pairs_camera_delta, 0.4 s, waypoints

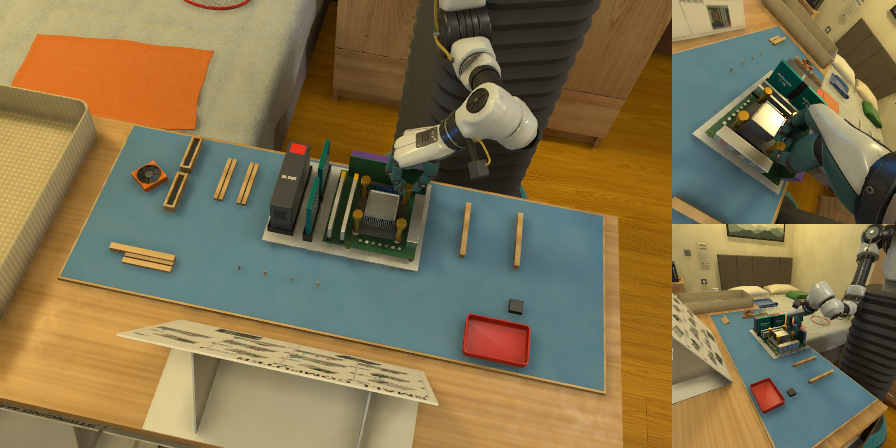R 132 -69 1274, -5 55 83, -100 -9 0, 9, tips 14 34 124, 24 58 126, 6 57 126, -10 43 56, -22 42 51. Base. Camera 1113, 5 -55 -83

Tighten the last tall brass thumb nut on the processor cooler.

position x=+0 y=+0 z=+0 rotation rx=+1.8 ry=-19.6 rz=-30.4 grip=+7 thumb thumb_x=+0 thumb_y=-5 thumb_z=+0 index index_x=+0 index_y=+5 index_z=+0 middle middle_x=+0 middle_y=+4 middle_z=+0 ring ring_x=+0 ring_y=+0 ring_z=+0 little little_x=+1 little_y=+0 little_z=+0 | base forward=+0 left=+0 turn_left=+0.0
